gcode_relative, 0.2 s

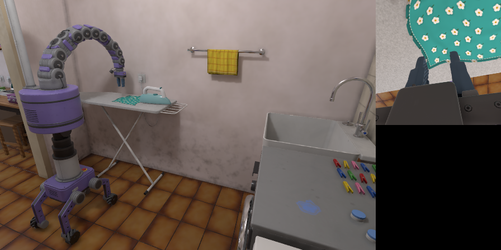R 590 -114 1013, 0 0 -100, -3 -100 0, 35. Base. Camera -974 -1377 1401, 86 34 -37, 37 -93 1

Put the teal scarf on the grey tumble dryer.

G91 G1 X16.3 Y29.0 Z-29.9 A-0.2 B-0.1 C-0.5 S29.5
